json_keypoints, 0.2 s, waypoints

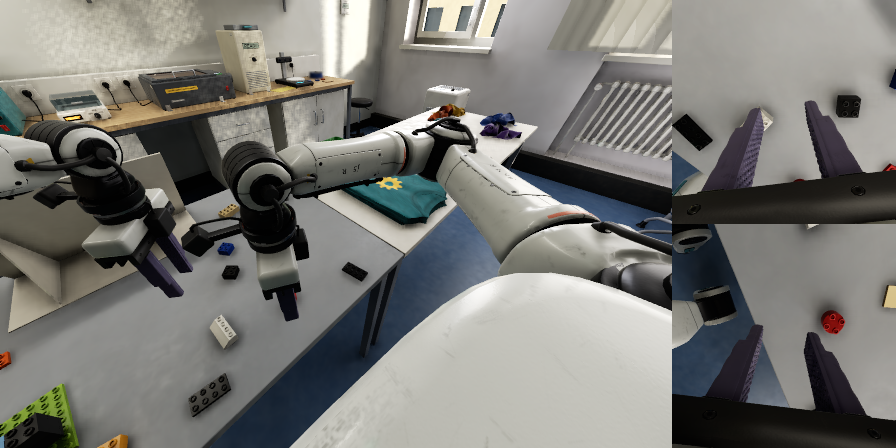R 361 -123 116, 1 0 -100, 93 -37 1, 45. L 528 23 129, 0 0 -100, 86 -50 0, 45. Base. Head -39 41. Camera 136 -53 496, 58 -47 -66, -63 -78 0
{"right": {"points": [360.4, -122.7, 235.9, 331.2, -110.5, 115.7, 391.2, -134.7, 116.1]}, "left": {"points": [527.7, 23.3, 248.9, 555.6, 6.5, 128.9, 499.5, 39.1, 128.8]}, "base": [0.0, 0.0, 0.000], "head": [-0.679, 0.720]}

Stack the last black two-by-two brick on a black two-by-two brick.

{"right": {"points": [360.8, -122.3, 236.6, 330.9, -109.7, 116.6, 391.1, -133.7, 116.6]}, "left": {"points": [526.9, 23.4, 249.1, 555.4, 6.5, 129.3, 499.4, 39.3, 128.9]}, "base": [54.3, -4.6, -0.153]}
